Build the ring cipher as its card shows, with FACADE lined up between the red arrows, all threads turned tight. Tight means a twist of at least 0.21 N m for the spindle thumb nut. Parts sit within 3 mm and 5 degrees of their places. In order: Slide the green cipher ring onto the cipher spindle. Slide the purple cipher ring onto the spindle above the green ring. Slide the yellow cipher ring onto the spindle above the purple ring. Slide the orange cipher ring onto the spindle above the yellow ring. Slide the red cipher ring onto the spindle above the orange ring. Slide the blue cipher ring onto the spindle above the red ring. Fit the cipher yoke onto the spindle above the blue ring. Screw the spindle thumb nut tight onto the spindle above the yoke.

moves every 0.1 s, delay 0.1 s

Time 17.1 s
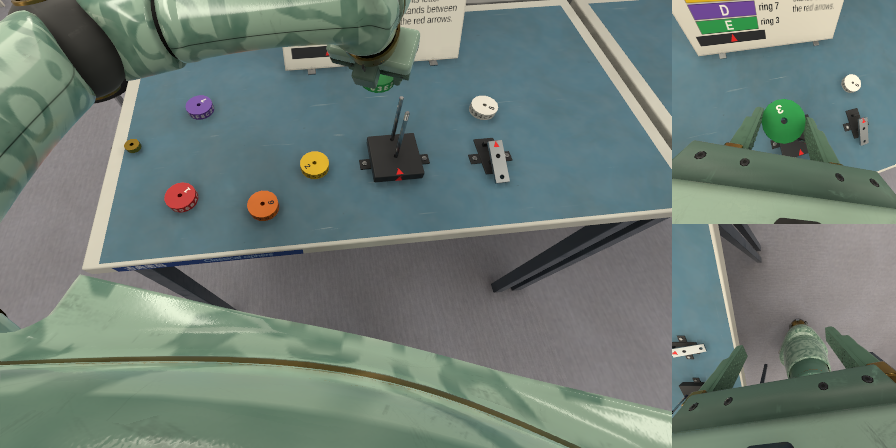C564 R618591279500600500533500406110e636535208 L519590361521582554593501462056e436551323 E512564

L524498477500518499500
L514509486500512499500
L506511493
L502508498
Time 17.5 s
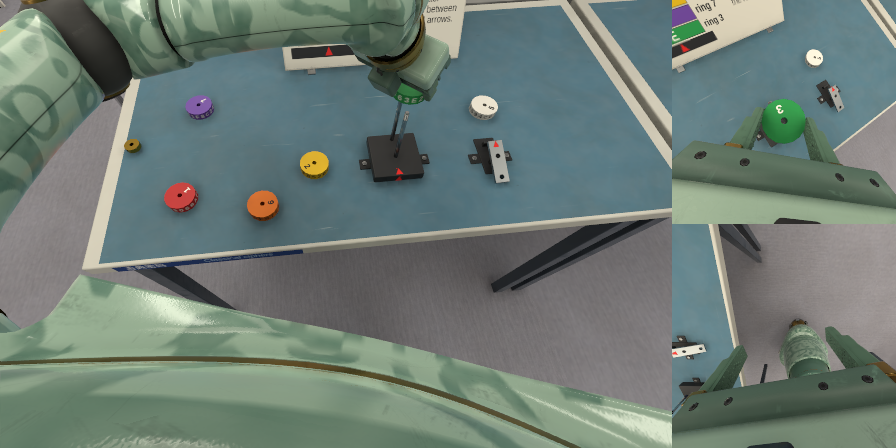C564 R618591279500600500533500406110e635535208 L529588351536582545578500437056e438552323 E512564

L500504499500500500500
hold
L499500500
hold
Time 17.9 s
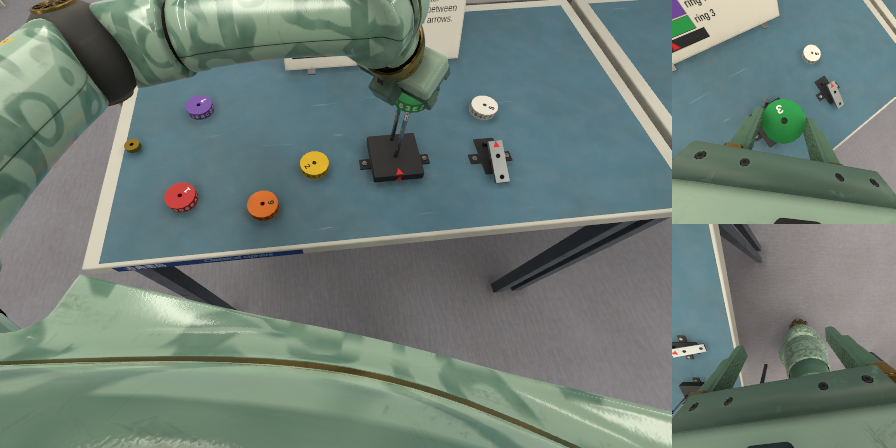C564 R618591279500600500533500406110e636535208 L530590351537582544577500436056e438554323 E512564

hold
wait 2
L500508501
L501515502
L501514501
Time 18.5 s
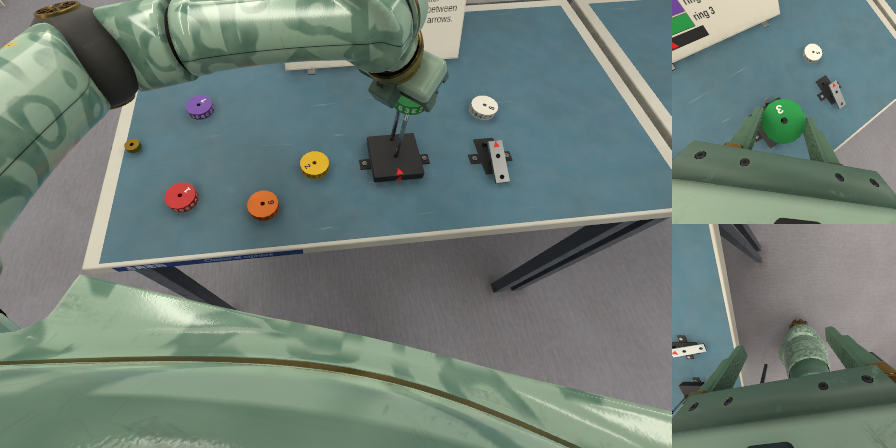C564 R618591279500600500533500406110e636535208 L530592351536582544577500436056e438554323 E512564

L501510501
L500507500
L499504500
L499503500
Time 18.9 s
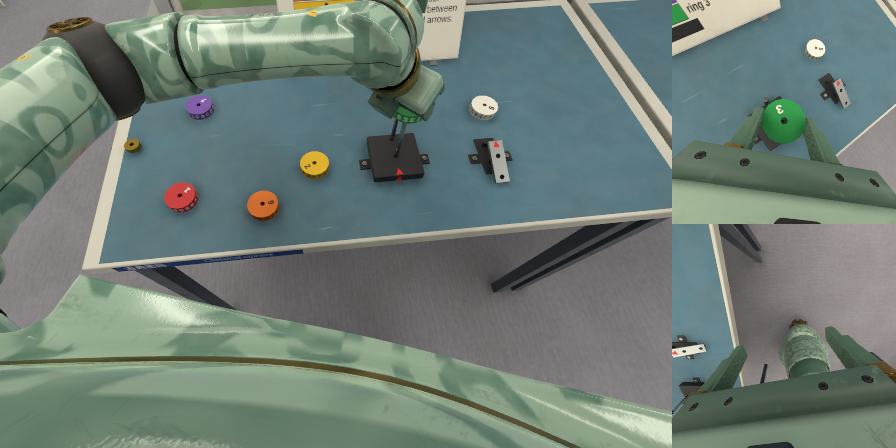C564 R618591279500600500533500406110e636535208 L530597352536582544577500436056e439558322 E512564

L500504499
L500504499
L500504500
hold
